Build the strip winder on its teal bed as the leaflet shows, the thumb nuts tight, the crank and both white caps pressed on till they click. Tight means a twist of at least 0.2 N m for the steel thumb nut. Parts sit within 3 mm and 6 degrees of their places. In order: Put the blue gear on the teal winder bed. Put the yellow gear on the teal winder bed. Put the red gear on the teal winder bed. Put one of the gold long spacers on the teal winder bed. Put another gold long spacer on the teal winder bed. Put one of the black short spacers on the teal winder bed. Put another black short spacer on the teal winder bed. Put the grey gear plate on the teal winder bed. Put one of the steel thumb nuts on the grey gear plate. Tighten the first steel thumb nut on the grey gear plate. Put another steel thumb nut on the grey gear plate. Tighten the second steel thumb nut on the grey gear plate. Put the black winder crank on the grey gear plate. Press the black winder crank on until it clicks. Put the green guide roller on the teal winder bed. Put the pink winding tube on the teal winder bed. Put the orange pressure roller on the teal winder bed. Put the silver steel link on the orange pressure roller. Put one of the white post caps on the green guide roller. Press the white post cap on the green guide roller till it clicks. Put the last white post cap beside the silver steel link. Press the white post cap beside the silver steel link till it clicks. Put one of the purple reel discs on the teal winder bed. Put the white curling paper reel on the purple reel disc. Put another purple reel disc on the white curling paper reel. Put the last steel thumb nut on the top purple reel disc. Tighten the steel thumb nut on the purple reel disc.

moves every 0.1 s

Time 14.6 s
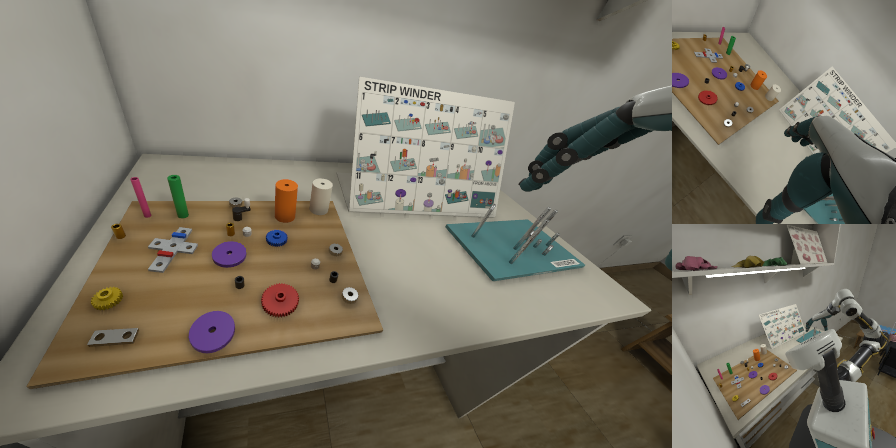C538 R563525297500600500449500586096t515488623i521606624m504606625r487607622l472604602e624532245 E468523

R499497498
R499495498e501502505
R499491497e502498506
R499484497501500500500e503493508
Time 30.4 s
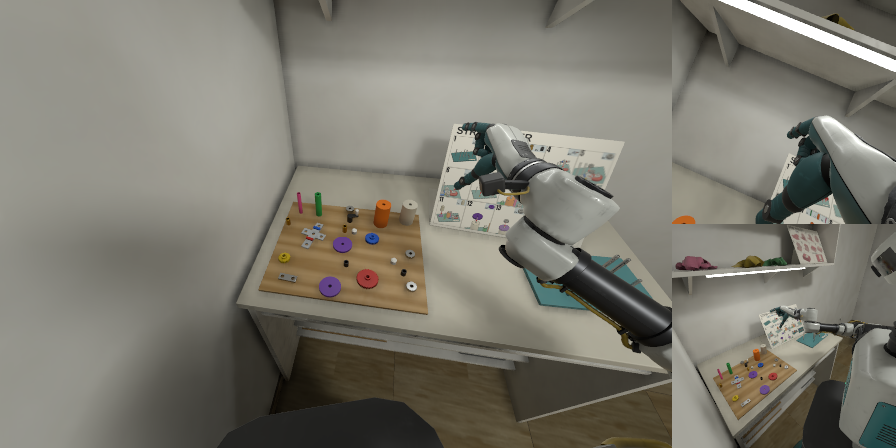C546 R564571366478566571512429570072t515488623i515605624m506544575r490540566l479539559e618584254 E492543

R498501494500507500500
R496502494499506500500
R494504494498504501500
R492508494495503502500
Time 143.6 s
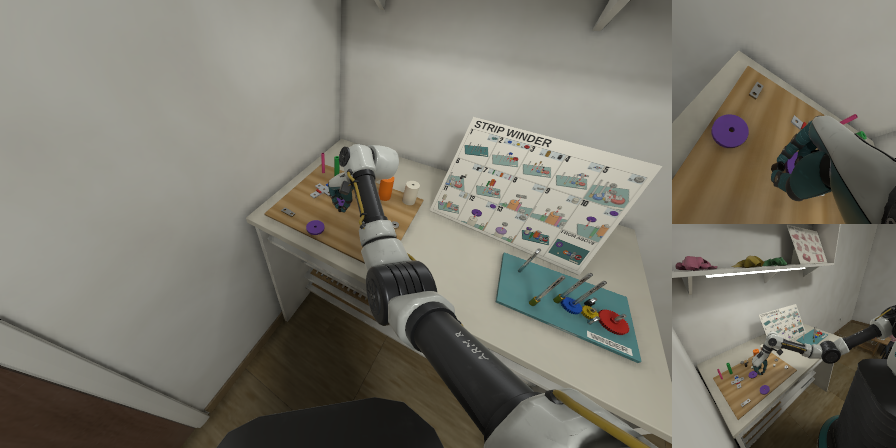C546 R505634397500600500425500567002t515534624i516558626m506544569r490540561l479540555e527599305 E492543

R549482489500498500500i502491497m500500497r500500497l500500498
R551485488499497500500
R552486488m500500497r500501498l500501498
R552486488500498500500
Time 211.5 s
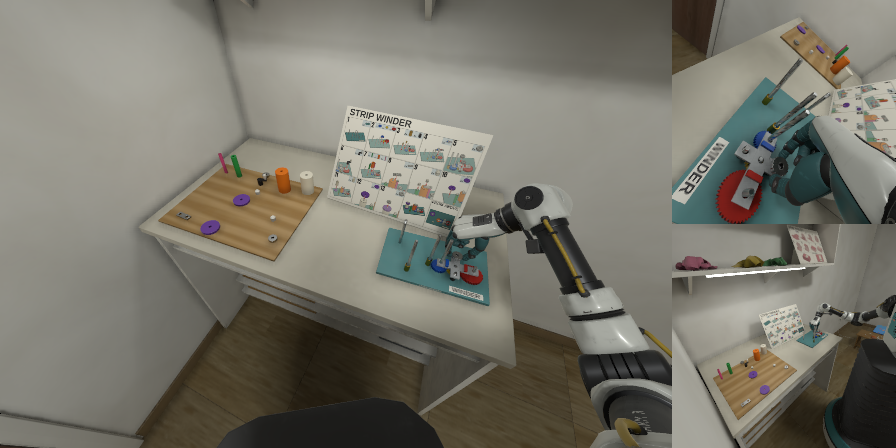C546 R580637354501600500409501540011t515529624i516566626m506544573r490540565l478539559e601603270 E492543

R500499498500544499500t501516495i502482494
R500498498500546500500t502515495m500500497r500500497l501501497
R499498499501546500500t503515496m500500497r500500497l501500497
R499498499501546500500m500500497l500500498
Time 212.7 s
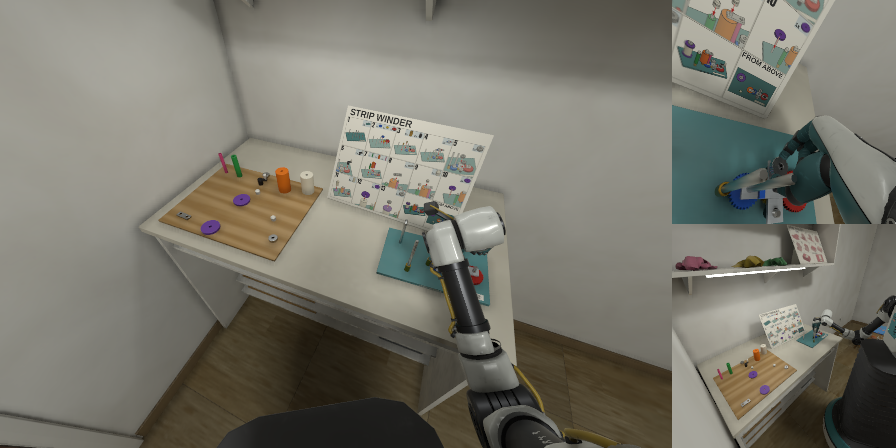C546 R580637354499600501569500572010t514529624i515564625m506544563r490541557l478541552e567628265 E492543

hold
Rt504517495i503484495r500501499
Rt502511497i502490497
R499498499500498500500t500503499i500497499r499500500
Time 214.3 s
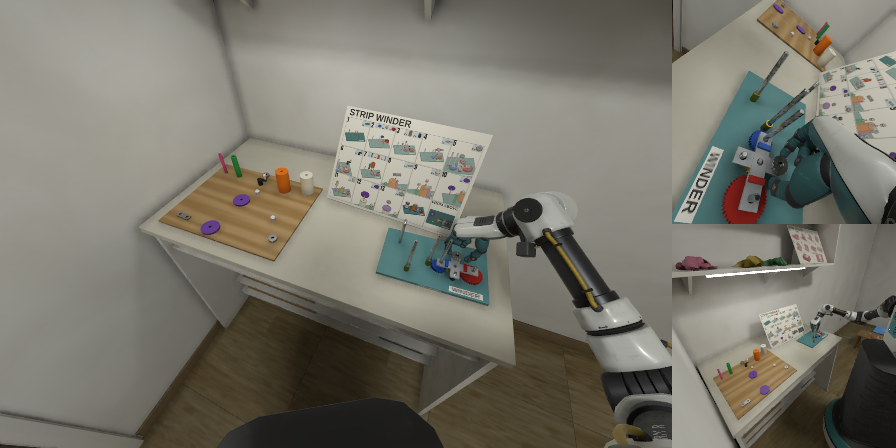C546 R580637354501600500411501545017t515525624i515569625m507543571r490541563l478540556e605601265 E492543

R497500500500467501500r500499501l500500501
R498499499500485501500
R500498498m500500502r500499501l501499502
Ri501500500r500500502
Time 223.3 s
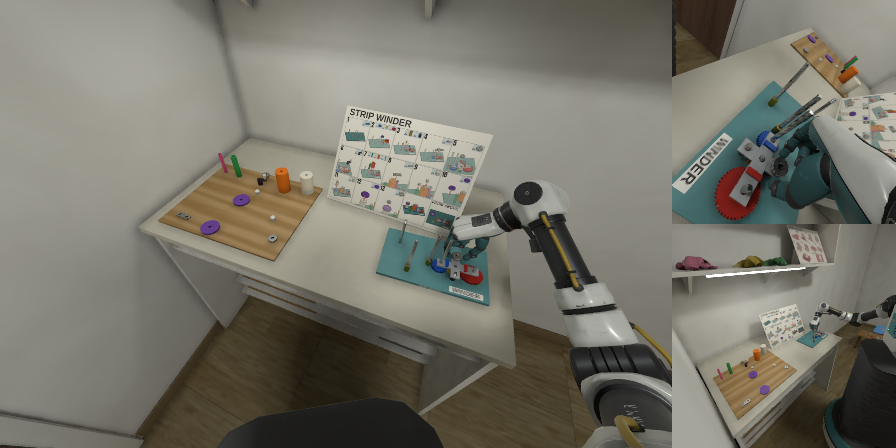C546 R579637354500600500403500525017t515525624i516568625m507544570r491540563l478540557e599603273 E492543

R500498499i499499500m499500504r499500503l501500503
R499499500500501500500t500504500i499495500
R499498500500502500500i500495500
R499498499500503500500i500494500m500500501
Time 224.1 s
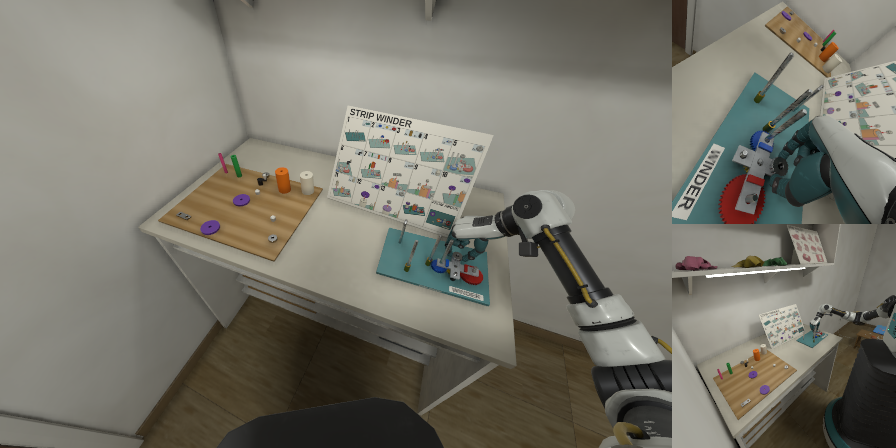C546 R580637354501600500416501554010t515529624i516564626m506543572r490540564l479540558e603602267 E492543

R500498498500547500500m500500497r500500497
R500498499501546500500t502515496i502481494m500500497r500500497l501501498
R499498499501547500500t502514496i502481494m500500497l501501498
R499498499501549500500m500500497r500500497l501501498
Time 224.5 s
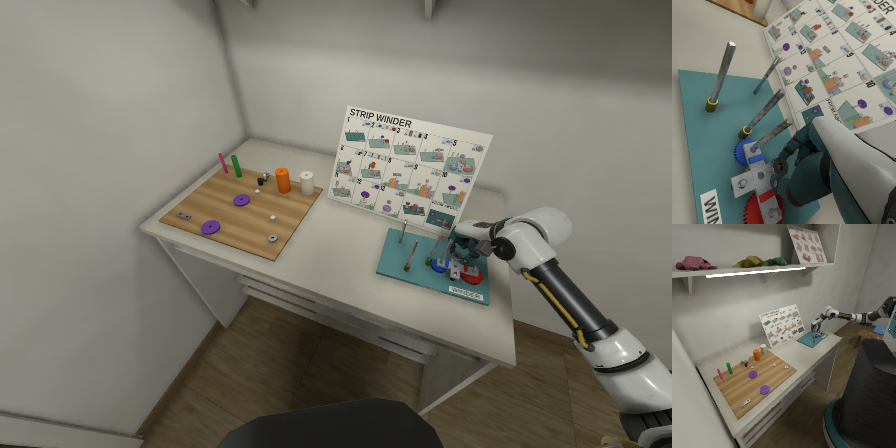C546 R580637354500600500468500595010t515529624i515564625m506544569r490540561l479540555e607603255 E492543

R499499499500550499500i503482494m500500497r500500497l500500498
R500498499500552499500
R499498499500554499500t502515496m500500497r500501497l500500498
R499499499499555499500
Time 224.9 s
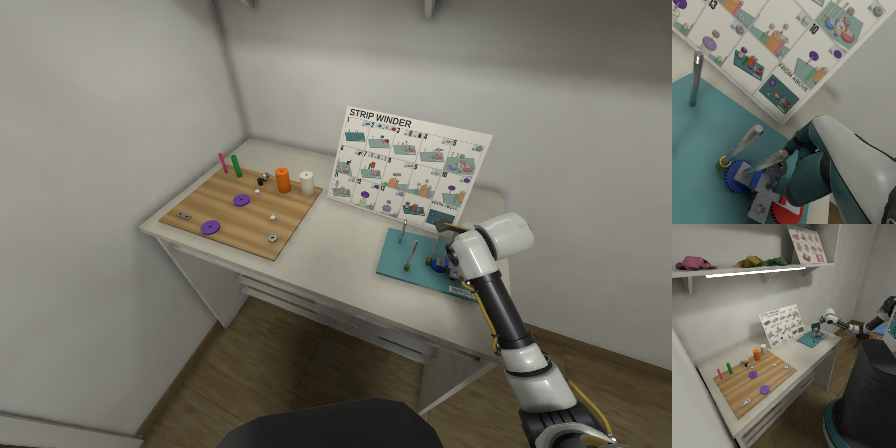C546 R580637354499600501542500591010t515529624i515564625m506544565r490540558l478541553e583623258 E492543

R498498499499546499500
R498498499499526499500m500501498r500501499l500501498
R499498499499508499500
Rt503514496i502485495r500501499
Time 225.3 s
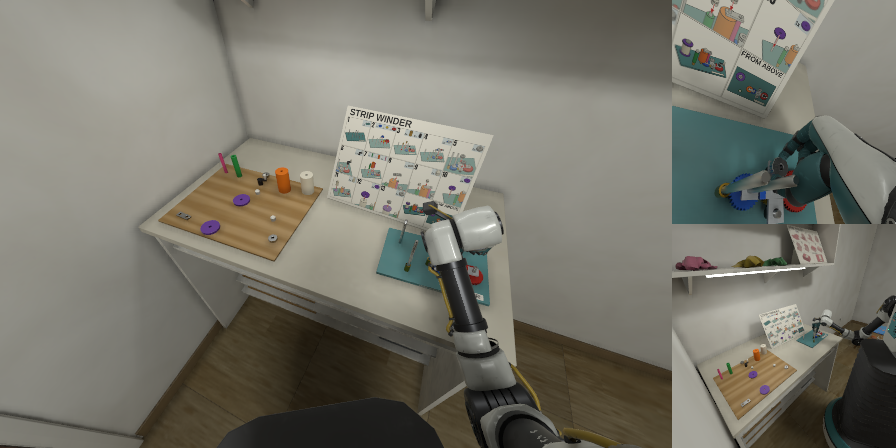C546 R580637354500600500569500572011t514529624i515563625m506545563r490541557l478542551e566628266 E492543

Rt503509498i502490497m500501499r500501499
Rt501505499i501494499
R499498499500498500500t499501500i500499500m500500501r500500501
R499498499500488500500t499499500i499501500m500499501r500499501
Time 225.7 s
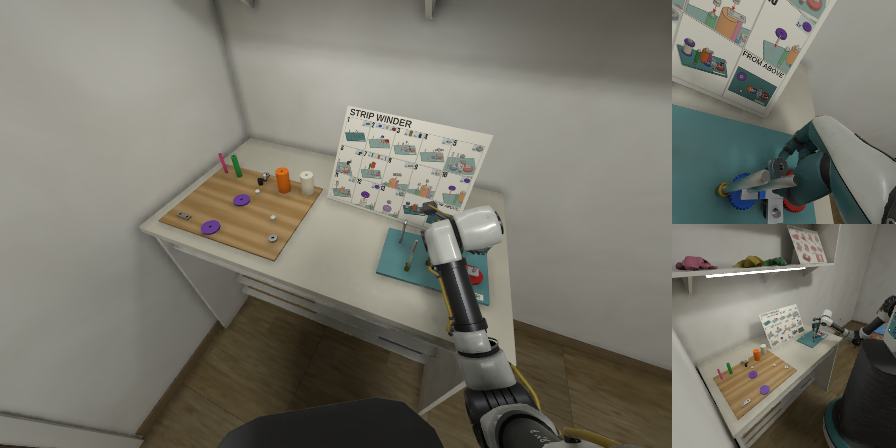C546 R580637354500600500567501574013t514528624i515565626m506545563r490542557l478542551e566628266 E492543

R500496499500469500500t500497500i500503500
R500495499500454500500t500497500
R500495499501447500500
R498497498501446501500i500502500m500500502r500500502l500499501
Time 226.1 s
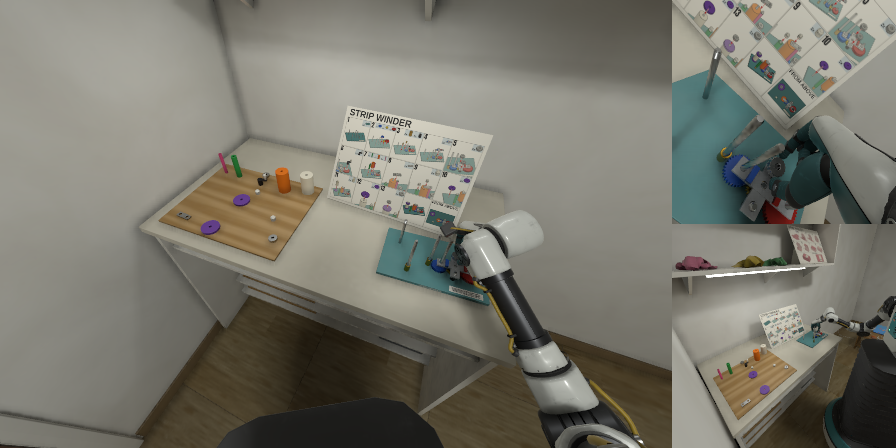C546 R580636354501600500508500600016t514525624i515567626m506544563r490541557l478542551e589619258 E492543

R497497498500448501500t501500500m500500506r500500504l500499503
R497497499500452501500m500499507r500499503l501498506
R498497501500454502500m500499506
R499498501500454502500r500500502l501499504
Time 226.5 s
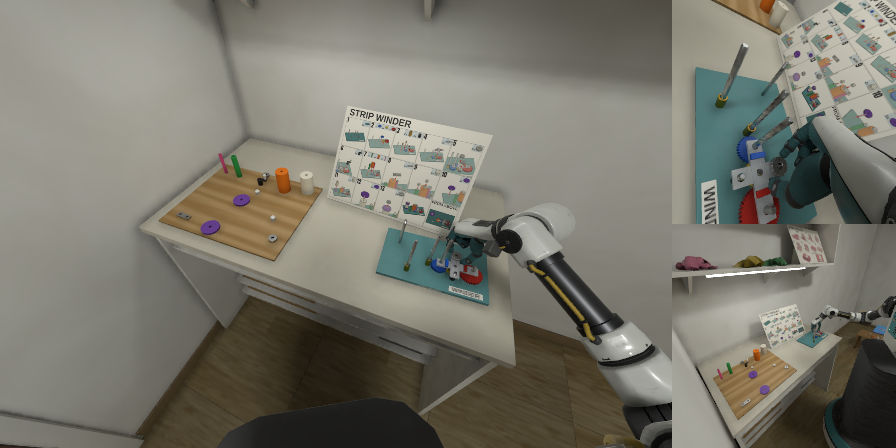C546 R580636354501600499443501582017t515525624i515569626m507543571r490540561l479539556e607602257 E492543

R500498501500454501500m500500502r500500503
R500500500501452501500m500500502r500500504l500500502
R498501500501453501500r500500502
R497500499500467501500r500500502l500500501
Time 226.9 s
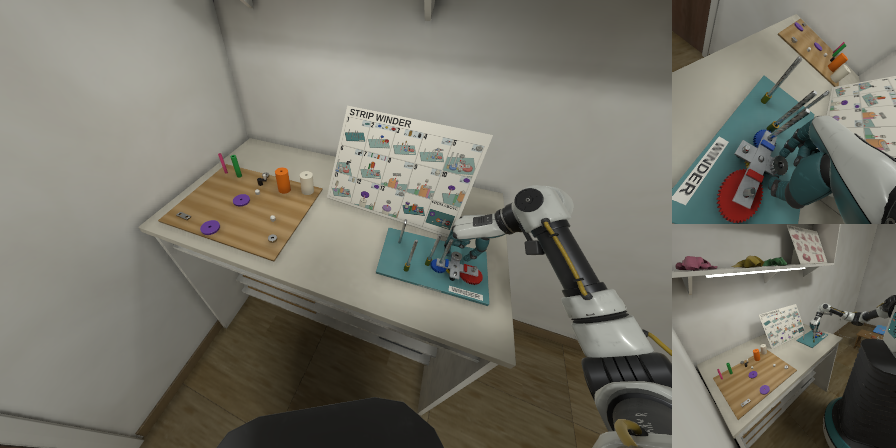C546 R579637354500600501405500530017t515525624i515569626m507543573r490540564l479539558e601603270 E492543

R498499499m500501501
Rl500500501
Rr500500501
Rm500500501
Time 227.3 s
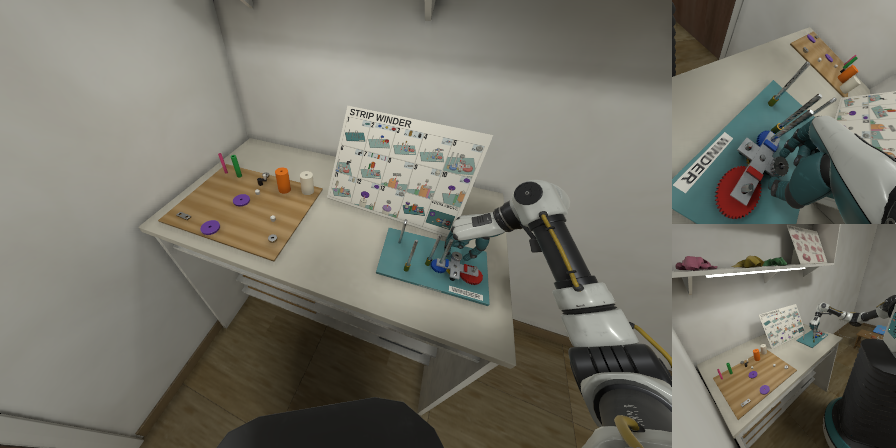C546 R580637354500600500403500525017t515525624i515569626m507544574r490540566l478539559e599603273 E492543

hold
Rt500505500i500494500
R499498499500501500500
R499498499501502500500i500493499
R499498499501503500500t500499500i500497499
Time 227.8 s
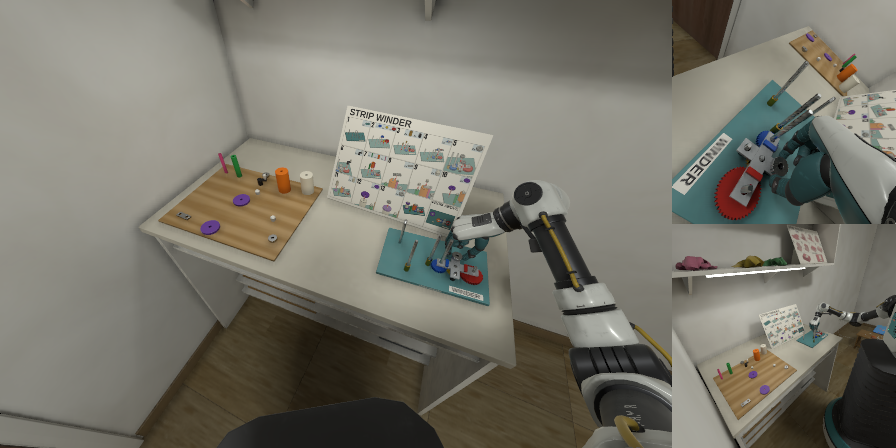C546 R580637354500600500404500527012t515528624i515566626m507543574r490540566l478539560e599603273 E492543

R499498499500511500500t501506499i501491498m500500499r500500499
R500499499500528499500t501513496i502486496m500500497r500500497l501500497
R501499498500543499500t502518494i503482494
R500498498500547500500t502517495m500500497r500500497
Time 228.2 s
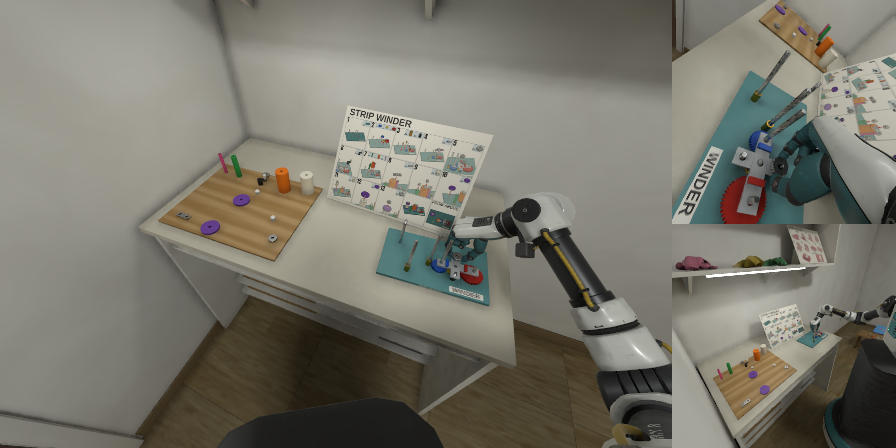C546 R580637354501600500419501559010t515530624i515565626m507544572r491540563l479539557e605601263 E492543

R499498499500546500500i503481494m500500497r500500497l501500498
R499498499501547500500t502514496m500500497l500500498
R498498499501547500500m500500497r500500497l500500498
R499498499500550500500m500500497r499500497l500500498
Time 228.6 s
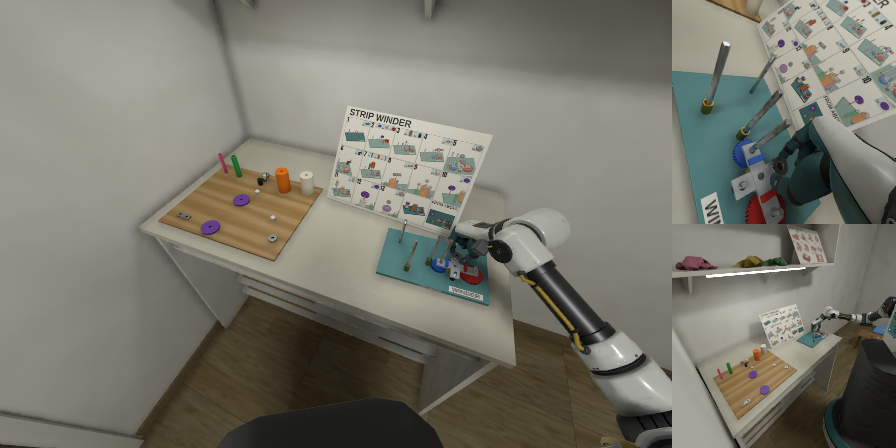C546 R579637354500600500473500596010t515530624i516564626m507544568r491540560l479539555e604606254 E492543

R499498500500552499500
R499498500500554499500t502516495m500500497r500501498l500501498
R499498499500554499500
R498498499499550499500
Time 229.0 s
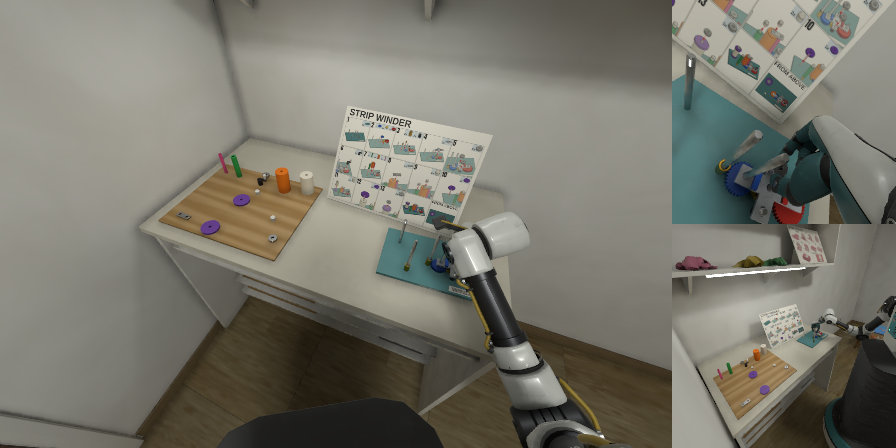C546 R580637354499600501547500588010t515529624i516563626m507544565r490541558l479540553e577626261 E492543

R498498499499531499500i502484494m500501498r499501499l500501499
hold
Rt505517495l500501499
Rr500501499l500501499
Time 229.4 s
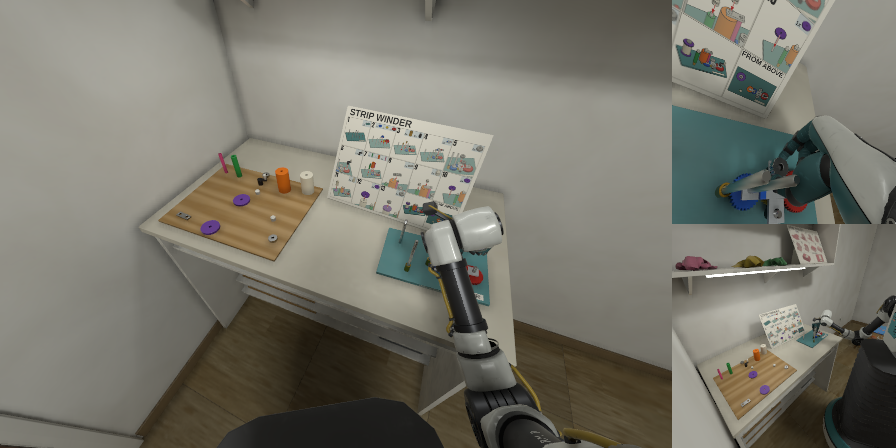C546 R580637354499600500569500573011t514529624i515563625m507545563r490541557l478541552e566628265 E492543

hold
Rt502516495i502484495
R498498499500499500500t501508498i501492498
R499498499500497500500t500499500i500501500r500499500
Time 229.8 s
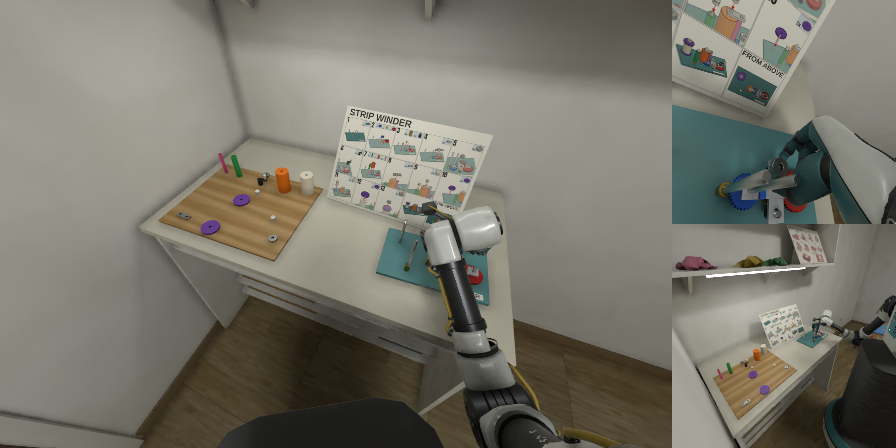C546 R580637354500600500568500573011t515529624i515564625m507545563r490542556l478542551e565628266 E492543

R499497499500483500500t500497500i500502500
R500495500500464500500t500496500i500503500
R500494499500451500500
R500495498500446500500
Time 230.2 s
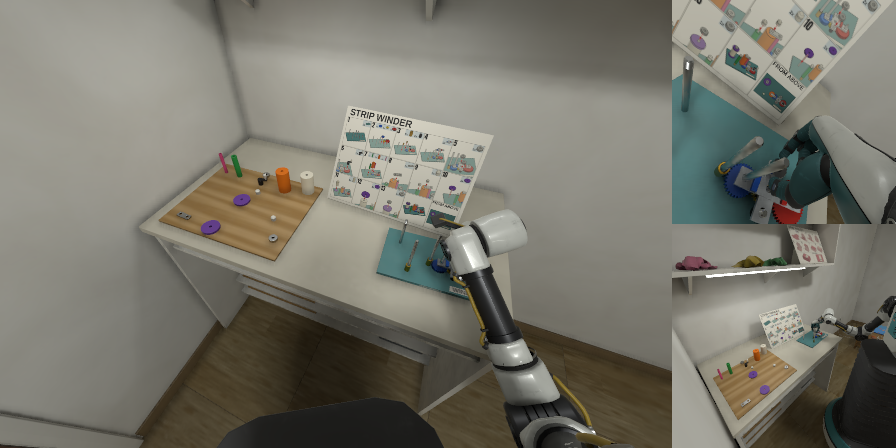C546 R580636354501600499531500595017t515525624i515567626m507545563r490541556l478542551e583623259 E492543

R498497498500447501500i500501500m500500501r500500501l500499501
R498498499500449501500i500501500m500499505r500500504l500500503
R498498499500451501500m500498507r500501505l500499504
R498498500501453501500i500501500m499499507r500499506
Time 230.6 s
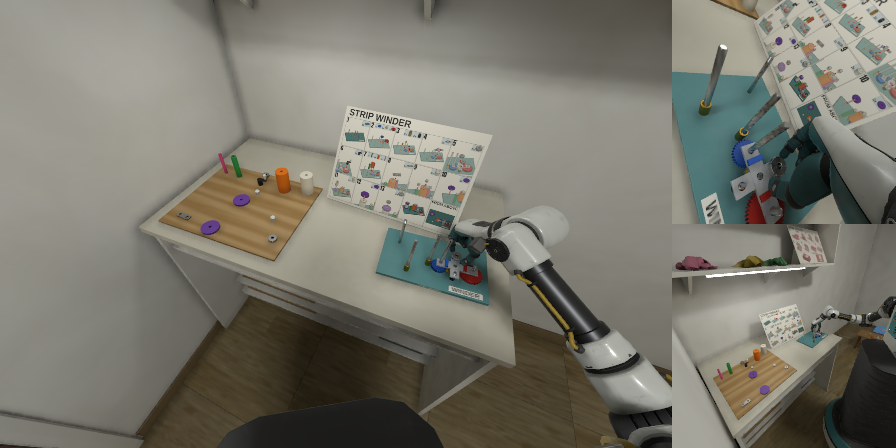C546 R579636354502600499459502591017t515525624i515568626m507543567r490541560l478541554e606604256 E492543

R499498500501455502500m499500505l501497504
R500499500500454501500r500498503l501498503
R500501500500452501500m500500502r500500502l501499503
R498501500500457501500m500500502r500500502
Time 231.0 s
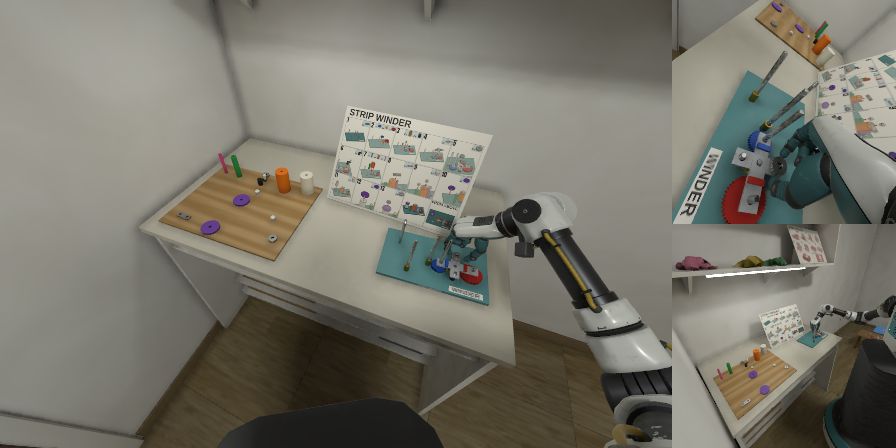C546 R580637354501600500411501546017t515524624i515569626m506543572r490540564l479539558e603602267 E492543

R497500499500474501500l500500502
Rr500500501
R500498498
hold
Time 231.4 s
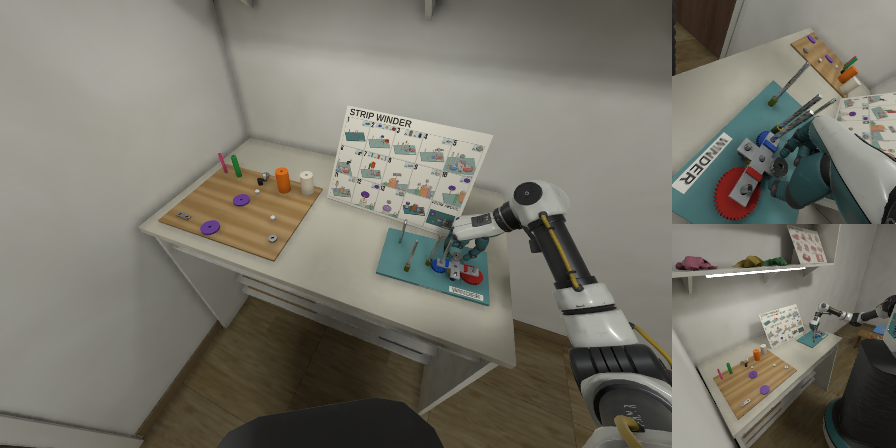C546 R579637354500600500403500525017t515524624i515569626m506543573r490540566l478539560e599603273 E492543

Rt500504501i500494500
R499499500500501500500
R498499500500502500500t500505500i500494500
R499498499500503500500t500506499i500499499
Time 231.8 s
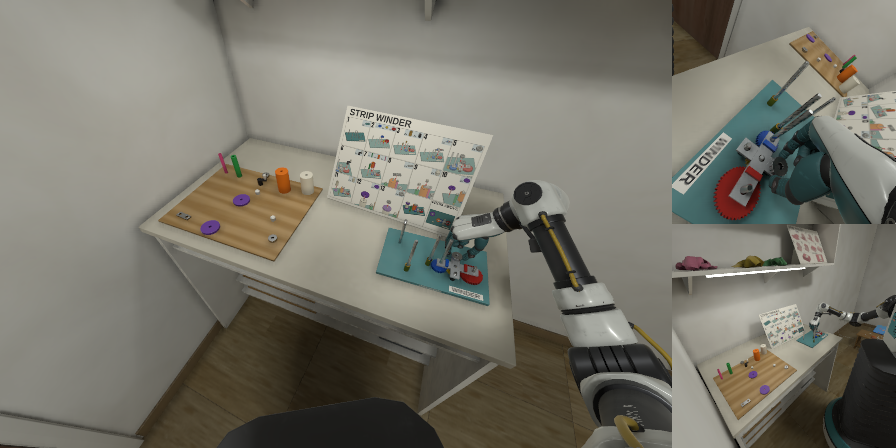C546 R579637354500600500403500526012t515527625i515565626m506543573r490540566l478539560e599603273 E492543

R500498498500508500500t500504499i500496499
R500499498500525499500t501510497i501489497m500500499r500500499l501500499
R500499499500541499500t502515496i502482495m500500497r500500497l501500497
R500498498500547500500t502517495i503480494
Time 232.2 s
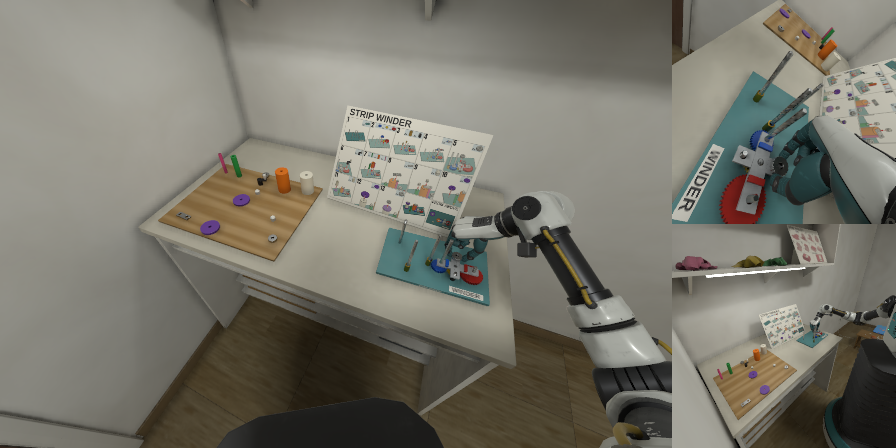C546 R580638354501600500413501549010t514529624i515565626m506543573r490540565l479539559e605602264 E492543

R499498499500546500500m500500497r500500497l501500497
R499498499500546500500i503481494m500500497r500500497l501501497
R499498499501548500500m500500497
R499498499501550499500t503517495m500500497r500500497l500500498
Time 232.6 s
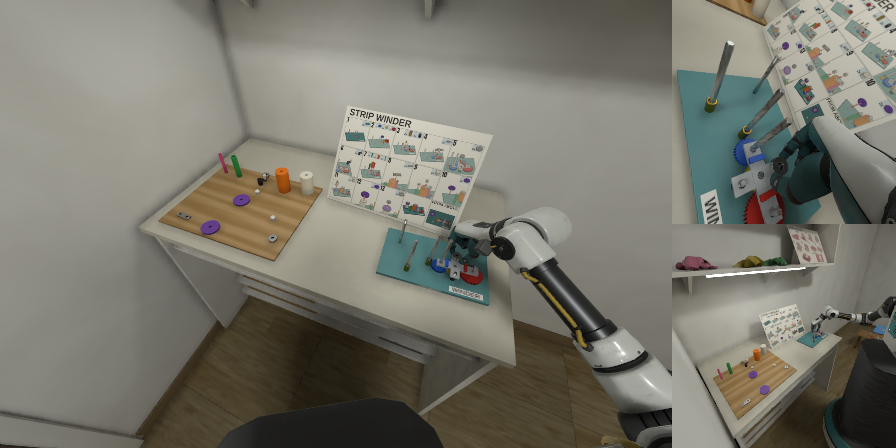C546 R580637354500600499469500595009t514530624i515564626m506543569r490540561l479540555e605605255 E492543

R499498499500552499500m500500497r500501497l500500498
R499498500500554499500
R499498500500555499500m500500497r500501498l500501498
R499498499499553499500
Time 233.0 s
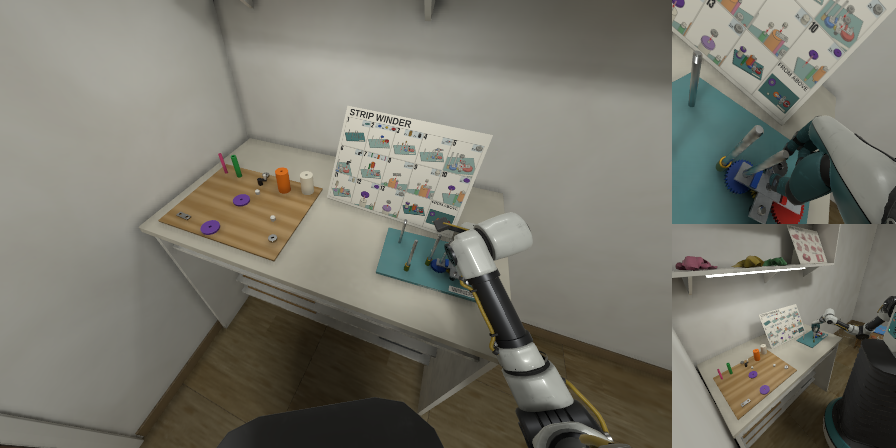C546 R580637354499600500543500590010t515529625i515564626m506544566r490541558l479540553e578625260 E492543

R498498499499535499500
R498498499499514499500m500501498r499501499l500501499
R499498499500503499500
hold
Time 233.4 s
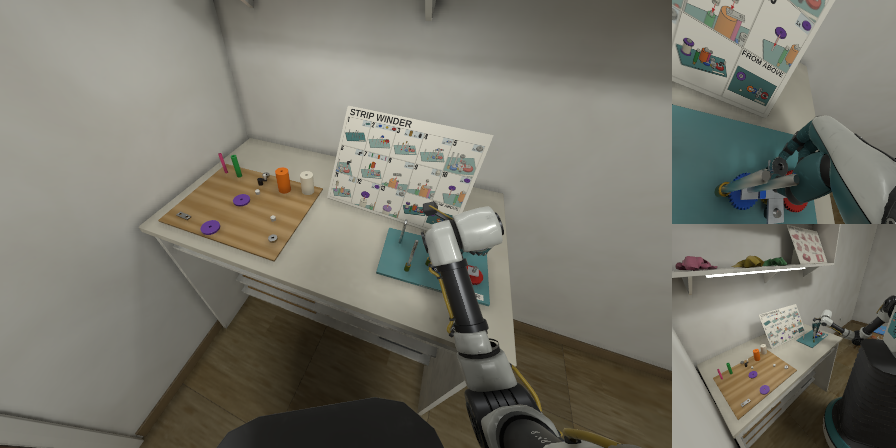C546 R580637354500600500569500573010t515529625i515564626m506544563r490542557l478541551e566628265 E492543

Rm500501500r500501499
Rt502514496i503486496
R499498499499498500500t501505499i501494499
R499498499500494500500t500499500i500501500m500499500r500499500
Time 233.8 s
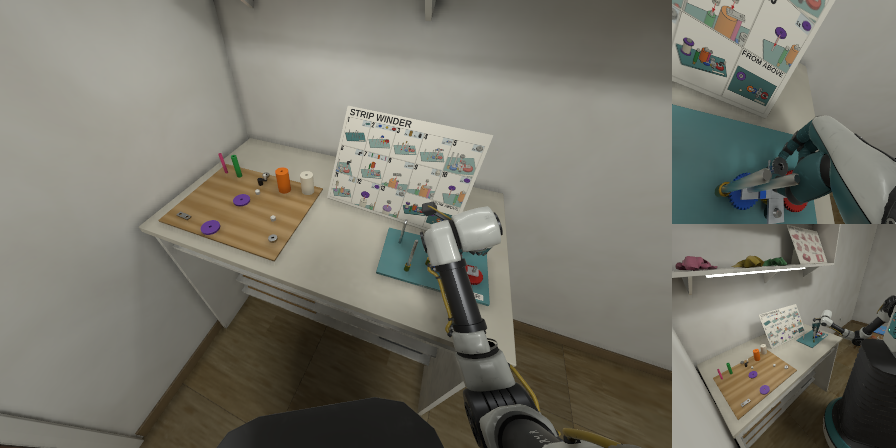C546 R580637354500600500568500573011t515529625i516564626m506545563r490542556l478541551e566628266 E492543

R500496500500478500500t500497500i499503500
R500494500500459500500t500495500i500504500
R500494499500448500500i500504500m500500502r500500503l501498502
R499496498500446501500m500499507r500499503l500498505
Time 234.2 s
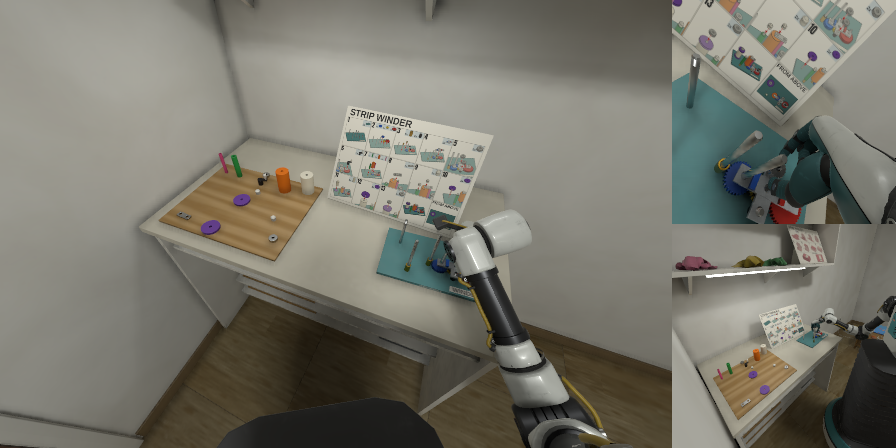C546 R580636354501600499526500597018t515524625i515568626m507544563r490541557l479541551e586621259 E492543

R498498498500447501500t500500499i500501499m500499509r500499507l500499504
R498498498500451501500t500501500l500499503
R498498499500453501500t500501500m500499503l500500502
R499497500500453501500m500500502r500500502
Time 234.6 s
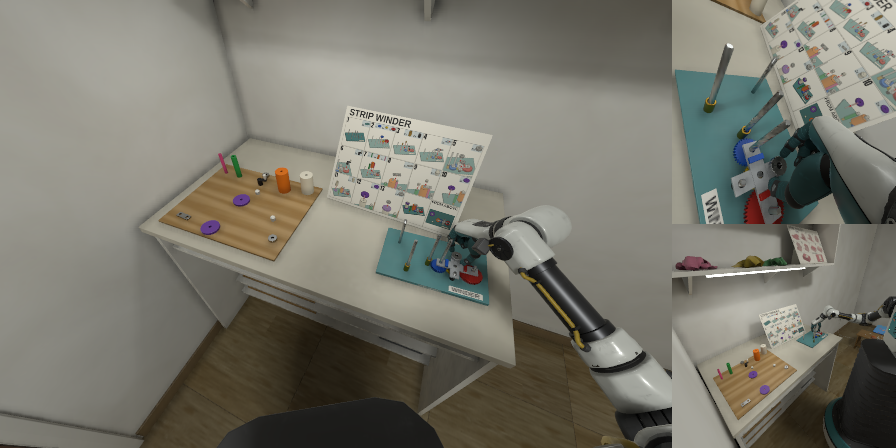C546 R580636354502600499455502589017t515524624i515570625m507543572r490540563l478539556e607602256 E492543

R499498501500455502500m500500502r500500502l501500502
R500500500500453501500r500500502l501500502
R499502500501451501500m500501501
R498501500501461501500l500500502
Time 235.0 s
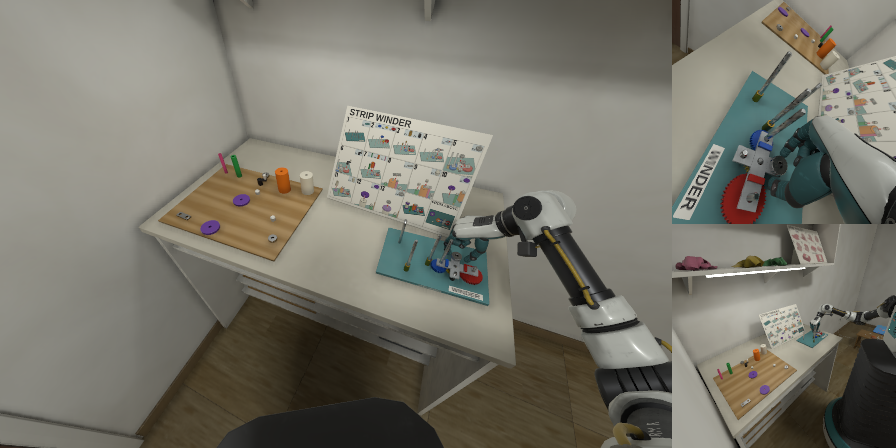C546 R580637354501600500409501542017t515525625i515570625m507543573r490540566l479539558e602602268 E492543

R497499499500480501500
hold
R500498498
hold
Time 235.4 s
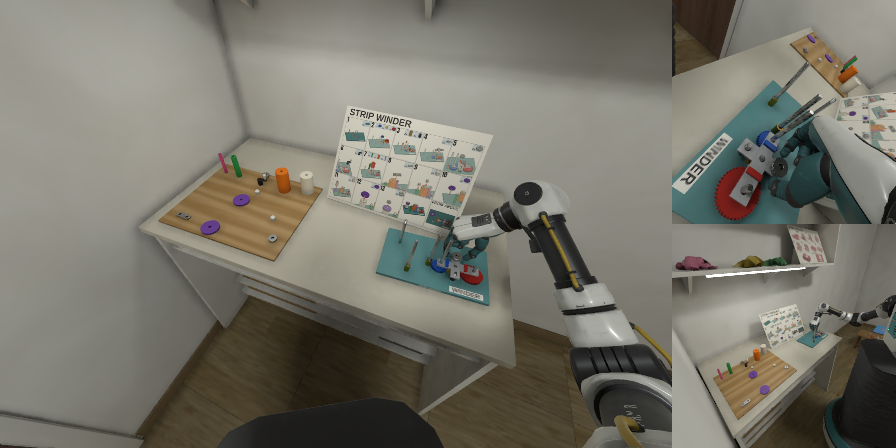C546 R580637354500600500403500525017t515525625i515570625m507543574r490540566l479539560e599603273 E492543

hold
Rt500505500i500496500
R499498499500502500500
R499498499500503500500t500505500i500496500
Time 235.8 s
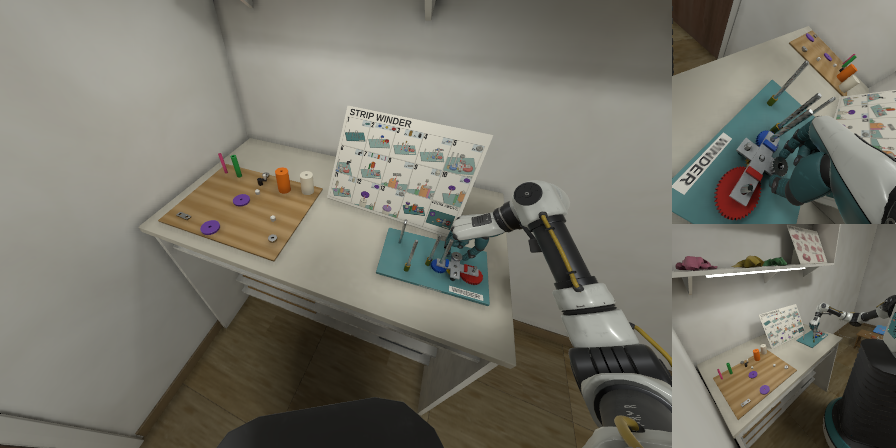C546 R580637354500600500404500527012t515528625i515567625m507543574r490540566l479539560e599603273 E492543

R499498499500506500500t500502500i500496500
R499499499500521499500t501507498i501494499
R500499499500538499500t502519493i502483494m500500498r500501498l500500498
R500499498500546500500t504531487i505472488m500500497r500500497l501500497
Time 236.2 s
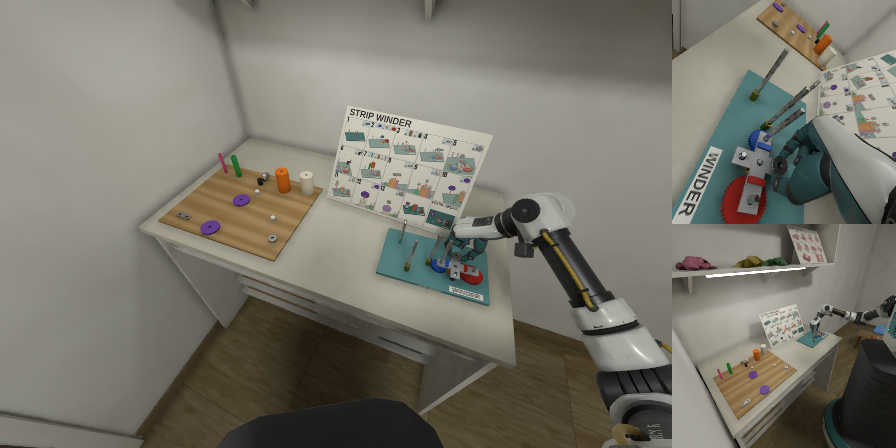C546 R580638354501600499420501560009t514531624i515565625m507544573r490541565l478539559e604602265 E492543

R499498498501547500500t505532486i505469486m500500497
R498498498501546500500i506469486m500500497r500500497l501501497
R497498499501547500500t506530487m500500497r500500497
R497498499500549500500m500500497l500500498
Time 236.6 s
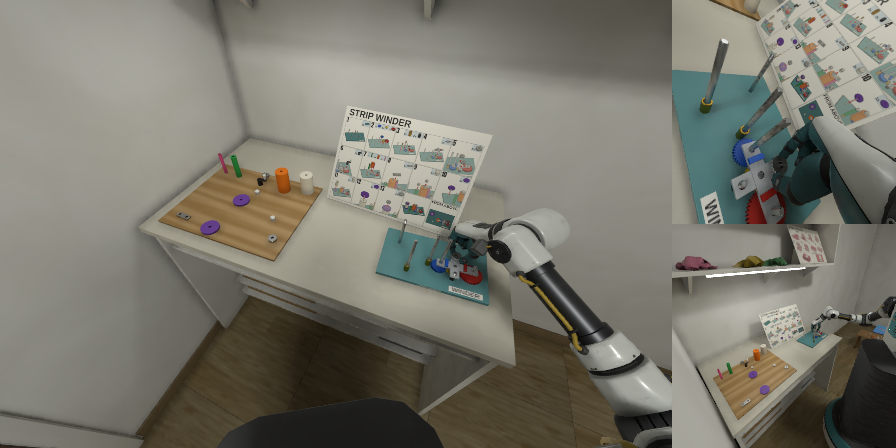C546 R580638354500600500474500597008t512532623i516565625m507544569r490540561l479540555e605605255 E492543

R497498500500552500500m500500497r500500497l500500498
R498498500500554500500
R498498500500554499500t507531487m500500497r500501497l500501498
R498498501500554499500
